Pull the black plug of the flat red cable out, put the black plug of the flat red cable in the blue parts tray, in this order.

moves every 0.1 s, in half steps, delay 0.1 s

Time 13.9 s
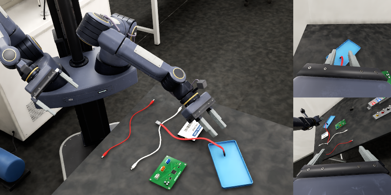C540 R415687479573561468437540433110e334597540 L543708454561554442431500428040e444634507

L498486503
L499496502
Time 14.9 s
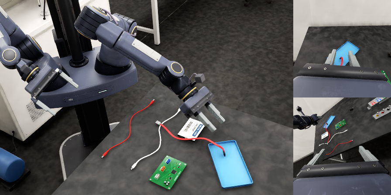C540 R415687479573561468437540433110e334597540 L542705455561554442431500428040e444630510

done
